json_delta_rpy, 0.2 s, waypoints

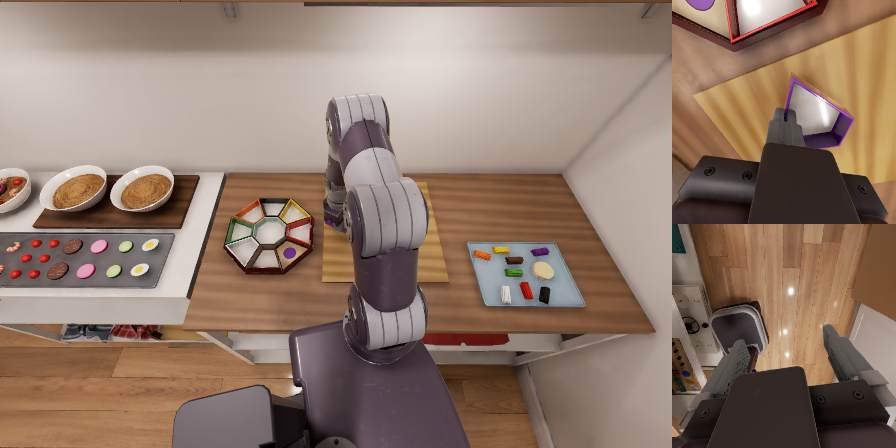R 380 -445 253, 0 0 -100, 0 -100 0, 94. L 69 554 96, 1 1 -100, 68 73 1, 2. Base. Head 78 56. Camera -45 70 844, 12 55 -83, 98 -21 0

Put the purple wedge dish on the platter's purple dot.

{"right": {"position": {"x": 0.2, "y": 0.2, "z": 0.0}}, "left": {"position": {"x": -50.3, "y": -15.2, "z": -0.9}, "rotation": {"roll": 0.1, "pitch": 0.2, "yaw": 25.2}, "grip": 0.00}, "base": {"forward": 0.0, "left": -0.1, "turn_left": 0.0}, "head": {"pan": -0.1, "tilt": 0.0}}
